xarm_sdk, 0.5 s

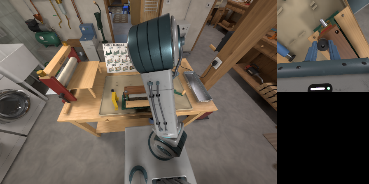R 443 -43 217, 0 0 -100, -84 55 0, 27. Base. Camera -3 145 741, 59 -4 -81, -7 -100 0
arm.set_servo_cartesian([443.4, -42.7, 216.6, -180.0, 0.2, -123.0])
arm.set_gripper_position(207)
base.move(0.0, 0.0, 0.0)

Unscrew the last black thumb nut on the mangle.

arm.set_servo_cartesian([442.2, -43.4, 217.5, -179.5, 0.1, -60.1])
arm.set_gripper_position(0)
